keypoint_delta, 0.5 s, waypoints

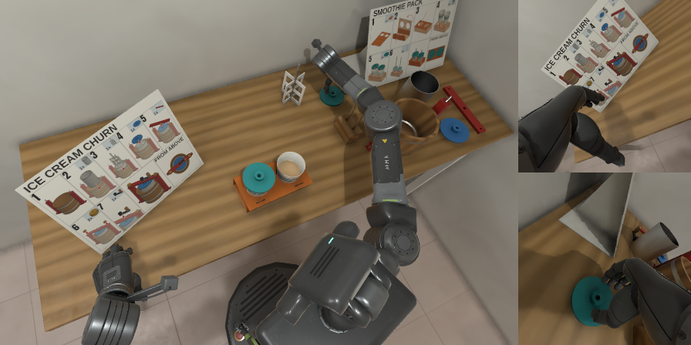R 365 905 793, 0 100 0, 94 0 34, 50, tips 15 14 124, 21 79 125, 4 80 125, -13 80 122, -27 81 109. L -234 754 80, 0 100 0, 49 0 -87, 96, tips 15 12 123, 21 -104 125, 4 -106 125, -13 -107 121, -28 -104 102. Base. Camera 949, 7 90 42, 100 -8 0

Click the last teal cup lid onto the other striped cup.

R500519500496500498504500501t500500500i500500500m500500500r500500500l500500500 L500500500t501500500i500498500m500500500r500500500l500500500 B500500500
